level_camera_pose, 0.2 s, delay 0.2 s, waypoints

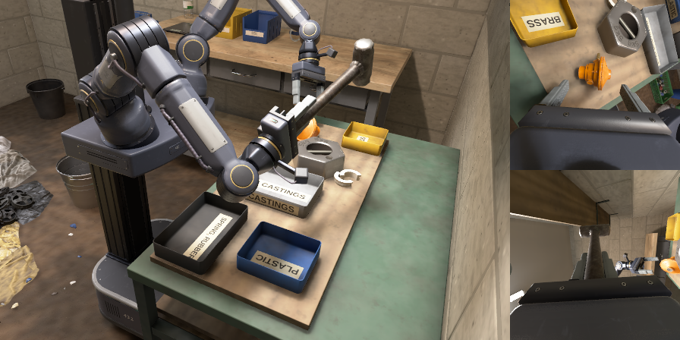R 125 329 740, 63 -37 68, 20 93 32, 25. L 191 502 1168, 1 83 -56, -77 -35 -53, 98. Base. Camera 1501, 2 55 84, 100 -4 0
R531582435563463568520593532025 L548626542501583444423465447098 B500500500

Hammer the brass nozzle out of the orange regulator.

R531581435561457567524590536000 L548633537501583444423465447098 B500499500
